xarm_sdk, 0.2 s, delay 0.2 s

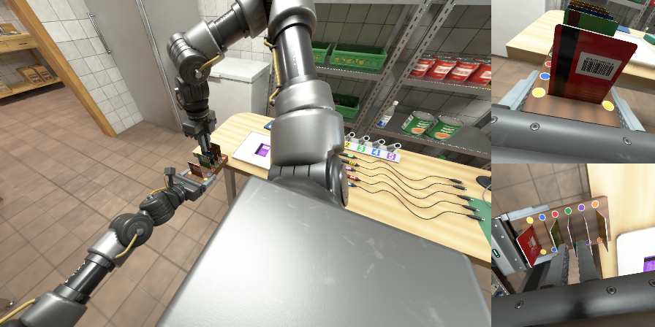R 421 -421 119, 0 -1 -100, 0 -100 1, 14. L 422 -374 17, 1 -97 -25, -100 -1 0, 88. Camera 87 -72 500, 31 -63 -71, -90 -44 0
right.set_servo_cartesian([420.9, -420.9, 118.8, 179.6, 0.0, 0.1])
right.set_gripper_position(108)
left.set_servo_cartesian([421.9, -373.8, 17.0, -179.9, -75.4, -89.5])
left.set_gripper_position(679)

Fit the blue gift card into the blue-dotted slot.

right.set_servo_cartesian([420.9, -420.6, 91.5, 180.0, -0.1, 0.2])
left.set_servo_cartesian([421.5, -374.2, 17.5, -180.1, -75.5, -89.3])
left.set_gripper_position(602)
